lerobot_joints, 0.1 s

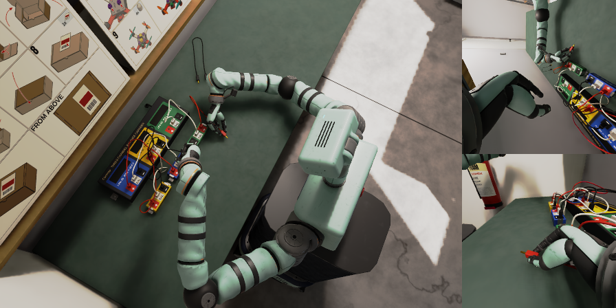R joints 62 38 -34 75 147 -108 20, 490 -83 30, -70 25 -66, 34 94 0, 1, tips 14 28 104, 13 47 105, 6 37 54. L joints 96 82 -46 115 124 -70 -22, 516 161 292, 64 0 -77, 0 100 0, 10, tips 12 -24 104, 12 -56 106, 6 -37 62. Torso joints 173. Base. Camera 262 490 1333, 11 -36 -93, -88 -47 8
{"right_j1.pos": 62.1, "right_j2.pos": 37.9, "right_j3.pos": -33.5, "right_j4.pos": 75.1, "right_j5.pos": 147.2, "right_j6.pos": -108.1, "right_j7.pos": 20.2, "right_grip.pos": 2, "right_thumb_x.pos": 14.4, "right_thumb_y.pos": 28.3, "right_thumb_z.pos": 104.2, "right_index_x.pos": 13.3, "right_index_y.pos": 47.3, "right_index_z.pos": 105.3, "right_middle_x.pos": 5.8, "right_middle_y.pos": 37.3, "right_middle_z.pos": 53.8, "left_j1.pos": 95.8, "left_j2.pos": 82.5, "left_j3.pos": -46.3, "left_j4.pos": 114.8, "left_j5.pos": 123.5, "left_j6.pos": -70.2, "left_j7.pos": -21.7, "left_grip.pos": 13, "left_thumb_x.pos": 12.2, "left_thumb_y.pos": -23.7, "left_thumb_z.pos": 104.3, "left_index_x.pos": 12.4, "left_index_y.pos": -56.1, "left_index_z.pos": 105.9, "left_middle_x.pos": 5.6, "left_middle_y.pos": -36.7, "left_middle_z.pos": 62.1, "t1.pos": 172.5, "forward.pos": 0.0, "left.pos": 0.0, "turn_left.pos": 0.0}

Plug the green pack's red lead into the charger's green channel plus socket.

{"right_j1.pos": 65.9, "right_j2.pos": 40.0, "right_j3.pos": -33.5, "right_j4.pos": 77.9, "right_j5.pos": 148.4, "right_j6.pos": -108.3, "right_j7.pos": 23.4, "right_grip.pos": 0, "right_thumb_x.pos": 16.4, "right_thumb_y.pos": 37.3, "right_thumb_z.pos": 102.3, "right_index_x.pos": 14.3, "right_index_y.pos": 40.3, "right_index_z.pos": 103.3, "right_middle_x.pos": 5.7, "right_middle_y.pos": 38.0, "right_middle_z.pos": 52.6, "left_j1.pos": 95.7, "left_j2.pos": 82.5, "left_j3.pos": -46.3, "left_j4.pos": 114.9, "left_j5.pos": 123.5, "left_j6.pos": -70.2, "left_j7.pos": -21.8, "left_grip.pos": 12, "left_thumb_x.pos": 12.1, "left_thumb_y.pos": -23.2, "left_thumb_z.pos": 104.0, "left_index_x.pos": 12.2, "left_index_y.pos": -55.9, "left_index_z.pos": 105.9, "left_middle_x.pos": 5.5, "left_middle_y.pos": -36.2, "left_middle_z.pos": 61.4, "t1.pos": 172.6, "forward.pos": 0.0, "left.pos": 0.0, "turn_left.pos": 0.0}
